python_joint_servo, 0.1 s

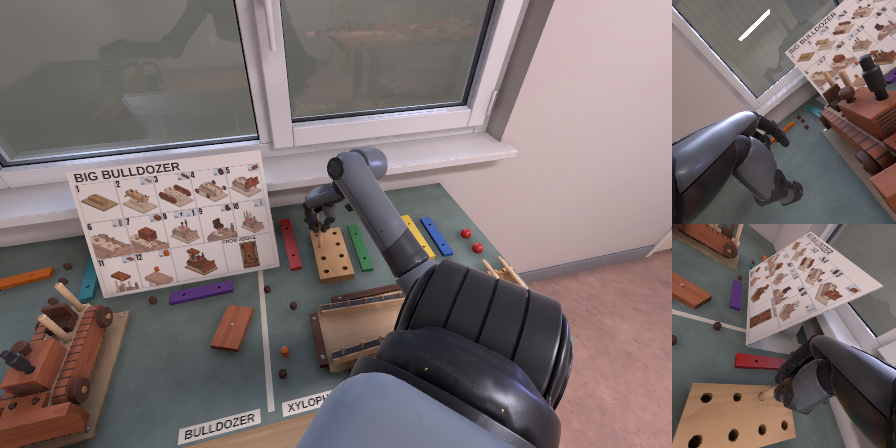R joints -4 32 35 103 53 -85 -34, 443 -552 94, 0 -1 -100, 97 23 0, 1, tips 17 38 123, 24 57 124, 6 54 124, -13 42 57. L joints 40 23 -17 73 57 -53 -28, 742 123 126, 24 -24 -94, -68 65 -34, 35, tips 17 -11 123, 27 -81 125, 6 -44 75, -13 -41 67. Torso joints 675. Base. Head -58 42. Camera 95 -71 637, 39 -63 -67, -85 -53 0
right.servo_j([-0.063, 0.556, 0.611, 1.804, 0.920, -1.490, -0.586])
right.gripper.move(0.001)
right.move_thumb(0.017, 0.038, 0.123)
right.move_index(0.024, 0.057, 0.124)
right.move_middle(0.006, 0.054, 0.124)
right.move_ring(-0.013, 0.042, 0.057)
left.servo_j([0.693, 0.396, -0.291, 1.283, 0.997, -0.929, -0.488])
left.gripper.move(0.035)
left.move_thumb(0.017, -0.011, 0.123)
left.move_index(0.027, -0.081, 0.125)
left.move_middle(0.006, -0.044, 0.075)
left.move_ring(-0.013, -0.041, 0.067)
torso.move(0.675)
base.move(0.000, 0.000, 0.000)
head.move(-1.011, 0.732)

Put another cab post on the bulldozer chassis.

right.servo_j([-0.058, 0.570, 0.618, 1.819, 0.928, -1.513, -0.569])
right.move_thumb(0.019, 0.055, 0.116)
right.move_index(0.023, 0.046, 0.120)
right.move_middle(0.006, 0.047, 0.120)
right.move_ring(-0.013, 0.041, 0.057)
left.servo_j([0.693, 0.396, -0.291, 1.284, 0.997, -0.929, -0.487])
left.move_thumb(0.017, -0.010, 0.123)
left.move_index(0.026, -0.080, 0.125)
left.move_middle(0.006, -0.043, 0.075)
